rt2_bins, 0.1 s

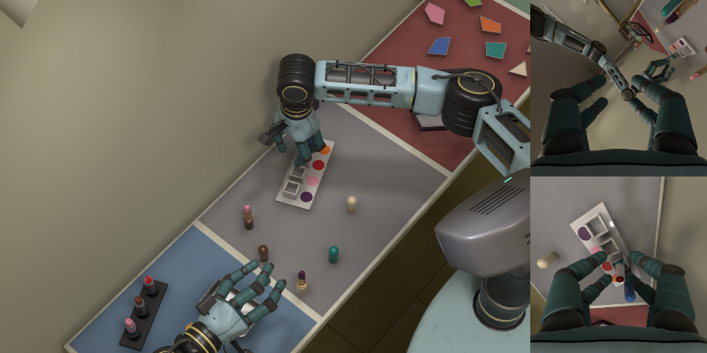R 578 -188 863, 0 0 -100, 100 -8 0, 29, tips 19 -23 131, 19 22 131, -19 18 130, -19 -17 131. L 396 99 982, 1 -100 0, 71 1 -70, 32, tips 19 24 131, 19 -24 131, -19 -24 131, -19 24 131. Base. Camera -62 527 2288, 38 -37 -85, -74 -67 -4

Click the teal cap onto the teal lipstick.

0 117 135 133 128 128 128 190 128 129 128 128 128 128 128 129 129 128 128 128 127 128 130 129 155 128 182 128 128 128 128 128 128 128 128 128 128 128 128 128 128 128
